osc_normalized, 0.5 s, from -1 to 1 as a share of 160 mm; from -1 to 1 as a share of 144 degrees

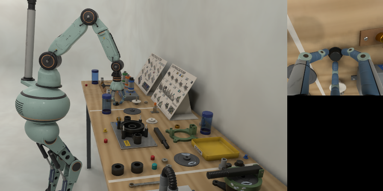R 290 -296 20, -1 1 -100, 92 39 0, 39, tips 0 -27 146, 24 14 147, -24 14 146. Base. Camera -852 -1690 641, 68 67 -30, 72 -70 5

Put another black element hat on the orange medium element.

[0.000, 0.000, 0.000, 0.000, 0.000, 0.000, 0.67, 0.000, 0.053, 0.000, -0.054, -0.037, 0.000, 0.038, -0.020, 0.000, 0.000, 0.000, 0.000]
